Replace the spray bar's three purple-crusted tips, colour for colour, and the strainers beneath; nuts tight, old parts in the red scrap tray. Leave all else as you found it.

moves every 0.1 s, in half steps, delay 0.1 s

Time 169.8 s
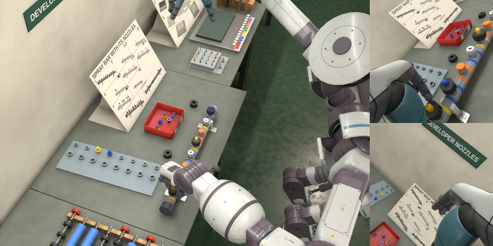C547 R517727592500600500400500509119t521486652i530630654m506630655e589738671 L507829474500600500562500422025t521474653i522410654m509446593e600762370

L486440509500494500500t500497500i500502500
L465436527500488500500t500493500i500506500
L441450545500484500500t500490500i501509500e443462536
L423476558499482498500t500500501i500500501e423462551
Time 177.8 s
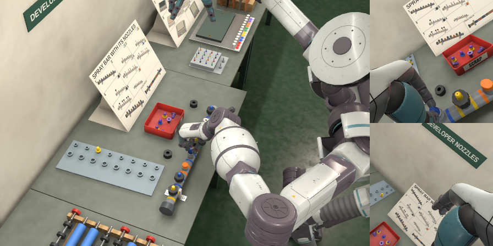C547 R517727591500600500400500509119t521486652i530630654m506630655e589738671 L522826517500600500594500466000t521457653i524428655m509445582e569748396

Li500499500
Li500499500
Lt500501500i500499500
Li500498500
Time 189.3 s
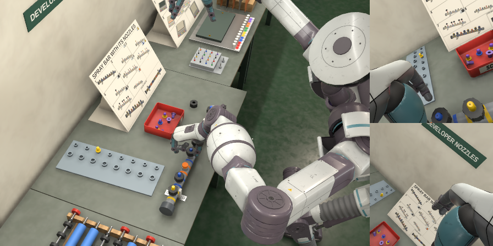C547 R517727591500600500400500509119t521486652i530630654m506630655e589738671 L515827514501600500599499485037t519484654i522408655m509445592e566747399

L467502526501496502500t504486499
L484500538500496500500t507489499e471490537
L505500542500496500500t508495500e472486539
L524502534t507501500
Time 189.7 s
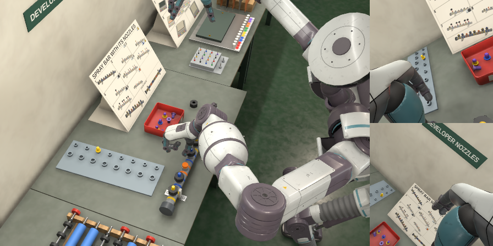C547 R516727591500600500400500509119t521486652i530630654m506630655e589738671 L509827519501600500599499487019t519467652i522408655m509445593e561745406

L534504521501496502500t505506501
L539504501500494500500t503509501
L537504484t500511502
L526504467500496500500t496513502e522498472
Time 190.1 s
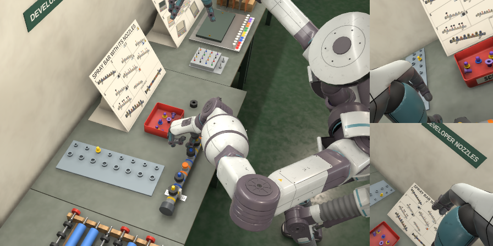C547 R517727592500600500400500509119t521486652i530630654m506630655e589738671 L515827523500600500599500490018t529466652i522408655m509445593e560745407

L513504456t491513502
L493504455498498501500t489509501
L474504462500498500500t488501500
L461504480500496500500t489494499
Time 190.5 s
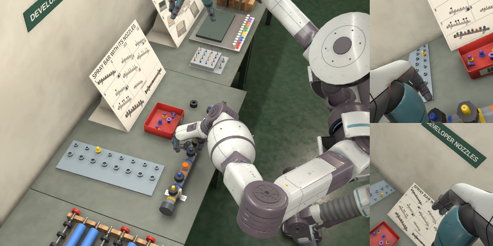C547 R517727592500600500400500509119t521486652i530630654m506630655e589738671 L517828515500600500600500492039t525486654i522408655m509445593e565746401

L457502499t493490499
L466500521500498500500t498489499
L479500534500496500500t503489499e473488536
L497500537t507492500
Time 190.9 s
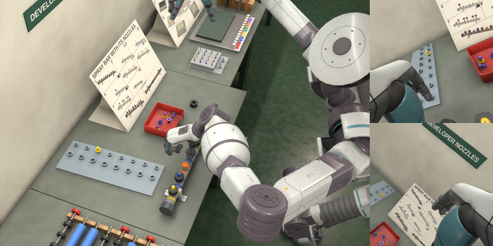C547 R517727591500600500400500509119t521486652i530630654m506630655e589738671 L510828516501600500600500494029t512477652i522408655m509445593e562746404

L516502537500496500500t510497501
L532502527500496500500t511503502
L541504512500496500500t510509502
L541506490500496500500t506513502
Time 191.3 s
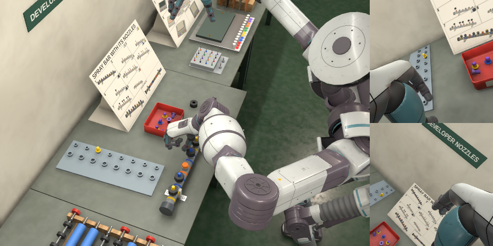C547 R516727592500600500400500509119t521486652i530630654m506630655e589738671 L512828522500600500600500496015t522462651i522408655m509445593e559745409

L537506472500496500500t501517503
L519506459500496500500t494517502e524498471
L502506454500496500500t491514501e526502470
L480504461t490504500
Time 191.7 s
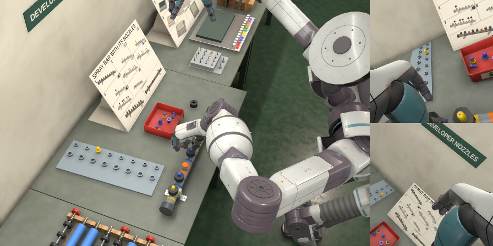C547 R517727592500600500400500509119t521486652i530630654m506630655e589738671 L518828517500600500600500500035t531483654i522408655m509445593e563745404

L467502474500498500500t489497500
L460502492498496501500t491491499
L460502511498496501500t495487499
L473502529t501486499e475494535
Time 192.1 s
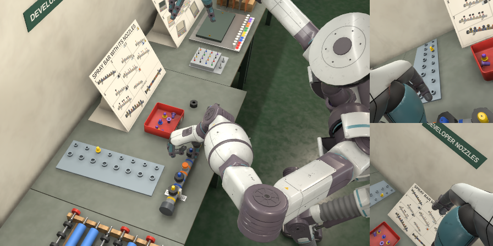C547 R517727591500600500400500509119t521486652i530630654m506630655e589738671 L512829513500600500600500502039t514487653i522408655m509445593e563747403

L489500538500496500500t507487500e472490539
L510502539t510494501e476490537
L527504535500494500500t511500502
L540504518t509507502
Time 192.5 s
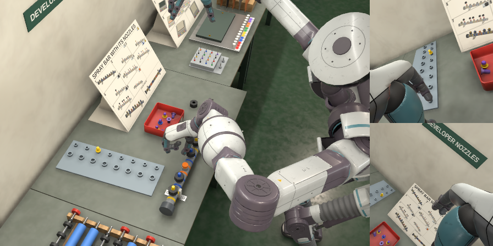C547 R516727592500600500400500509119t521486652i530630654m506630655e589738671 L510829520500600500600500504016t517463651i522408655m509445593e558745410

L544504498500496500500t506513502
L537506476500496500500t501515502
L530506465t495516502
L531508474500498500500t491512501
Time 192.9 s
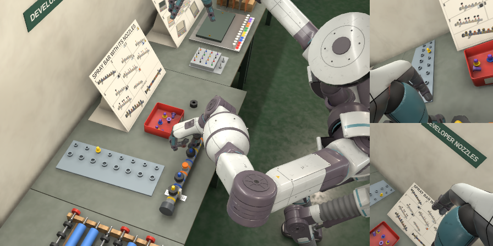C547 R517727592500600500400500509119t521486652i530630654m506630655e589738671 L517829520500600500600500507026t533473653i522408655m509445593e559745408

L531508490t490505500e506498494
L521506499t493499500
Lt497496500
Lt499494500
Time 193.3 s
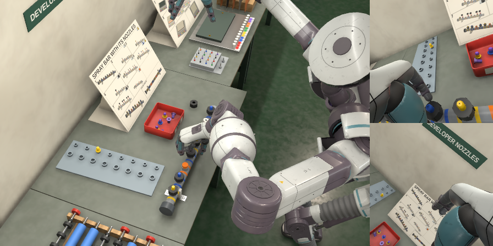C547 R517727591500600500400500509119t521486652i530630654m506630655e589738671 L522830517500600500600500507033t521480654i522408655m509445593e560745406

L500500500
L500500500500498500500t500497499i500502500
L500500500500486500500t500497499i500503500
L501500502500472500500t501489498i501510498m500500498
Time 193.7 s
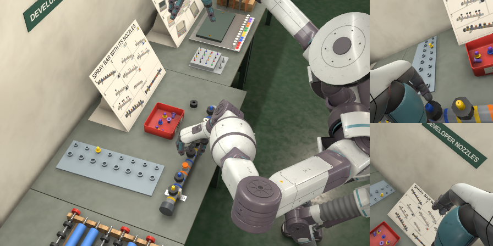C547 R517727591500600500400500509119t521486652i530630654m506630655e589738671 L523830517500600500600500509027t521475653i522409655m509445593e560745408

L501500502500464500500t500498500i500503500m499500500
L501500502499460498500t500501500i500498500e472490546
L500500500499448498500t499505501
L498500501498440501500t500502500i500498500m500500501e462494564
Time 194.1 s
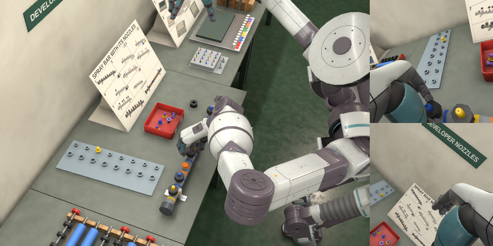C547 R517727592500600500400500509119t521486652i530630654m506630655e589738671 L523830517500600501593499536023t521472653i522412654m508445592e554745416

L499500503498458501500
L502498503497484499500
hold
hold
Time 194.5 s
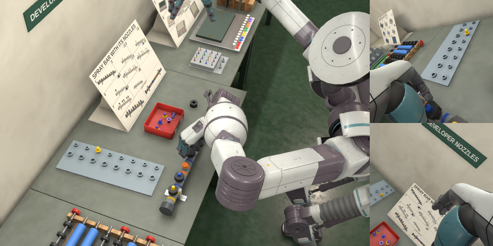C547 R517727592500600500400500509119t521486652i530630654m506630655e589738671 L523830517500600500582500558024t521473653i522411654m508445593e551744422

hold
Lt500499500
Lt500495500i500504500
hold
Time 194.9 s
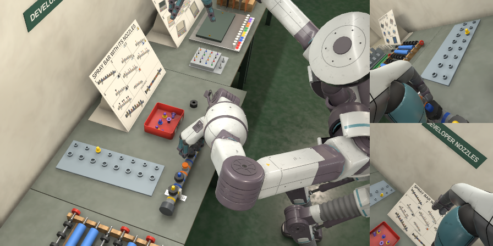C547 R517727592500600500400500509119t521486652i530630654m506630655e589738671 L523830517500600500582500557024t521472653i522411654m508445593e551744422

hold
Lt500497500i500504500
hold
Lt500501500i500504500
Lt500493499i501507499m500500499
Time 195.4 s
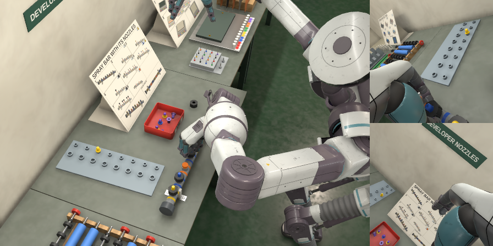C547 R517727592500600500400500509119t521486652i530630654m506630655e589738671 L523830517500600500582500557016t521468653i523417655m508445593e551744422

Lt501483496i502516496m500501496
Lt502475493i504523493
L500500500500504500500m500500496
L500500500500528500500t502475493i504525492m500500496
L500500500500554500500m500500496e531500447
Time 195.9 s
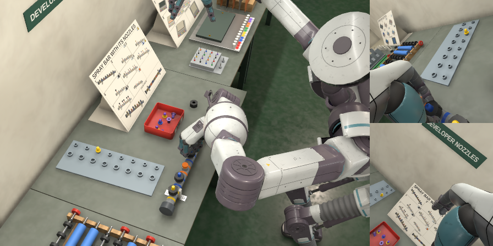C547 R517727592500600500400500509119t521486652i530630654m506630655e589738671 L523830517500600499586500551013t521465653i523418655m508446587e552744420

L499500498500566500500m500500496
L499500498500568500500t504476492m500500496e546506426
L499500498503570501500
L499500498503570501500m500500496e555514425
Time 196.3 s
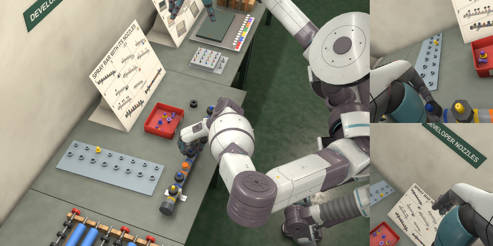C547 R517727592500600500400500509119t521486652i530630654m506630655e589738671 L523830517500600499600500503013t521465653i523418655m508446582e560745406

L499500498503570501500
L500500500502570499500
L500500500502570499500t502476493m500498498e544512451
L500500500503568501500
